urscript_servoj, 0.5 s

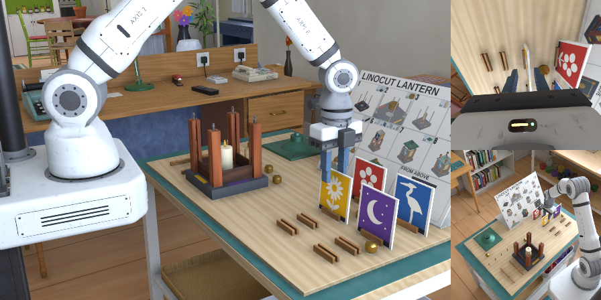R joints 17 40 103 0 37 -114, 576 -158 931, 0 0 -100, 99 12 0, 34. Torso joints 572. Base. Camera -30 -1060 1368, 34 88 -33, 93 -37 -3
servoj([0.2982, 0.6929, 1.7973, 0.0032, 0.6519, -1.9965])
rq_move(177)
set_torso([0.572])
set_base([0.000, 0.000, 0.0000])

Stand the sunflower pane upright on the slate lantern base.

servoj([0.2977, 0.7011, 1.7980, 0.0032, 0.6428, -1.9958])
rq_move(255)
